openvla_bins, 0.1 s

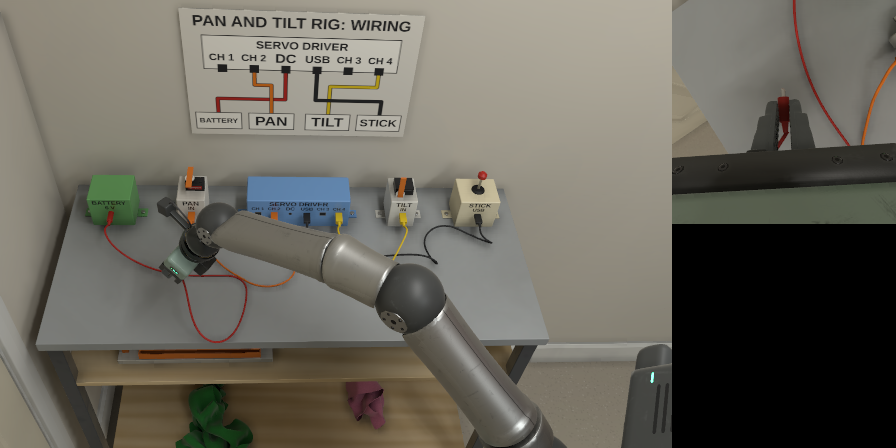R -315 85 1326, -54 37 76, 44 -64 63, 10. Camera 1154, 7 -67 -74

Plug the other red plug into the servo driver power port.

146 120 135 126 141 143 0
